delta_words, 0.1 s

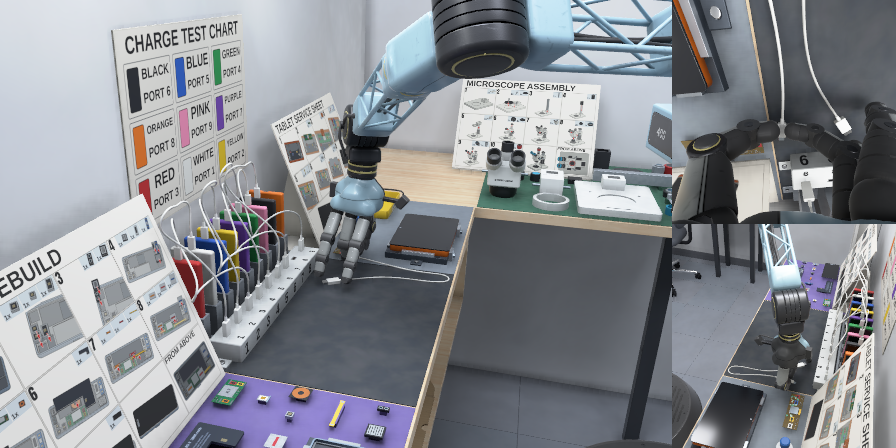R 43 550 1244, -7 100 -2, -41 -5 -91, 5, tips 0 -17 158, 30 110 168, 0 11 160, -30 105 171. Base. Camera 574, 0 36 93, 100 -1 0

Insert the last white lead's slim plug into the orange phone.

R up 10 tipaway 0 close 5t500504498i500495503m500492497r500493504 B500500500
